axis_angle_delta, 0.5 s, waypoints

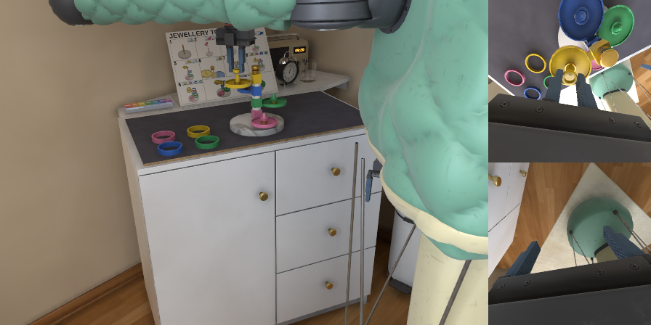R 441 -82 656, -14 10 -98, -56 -83 0, 110. L 731 323 1013, 0 0 -100, -53 -85 0, 24. Camera -634 472 1329, 90 -11 -42, -13 -99 -3

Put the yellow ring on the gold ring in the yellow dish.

right position: 0.0 0.0 0.0
left position: 0.0 -0.1 -0.1; rotation: -0.60 -0.59 -0.54 0.4; gripper: 1.8
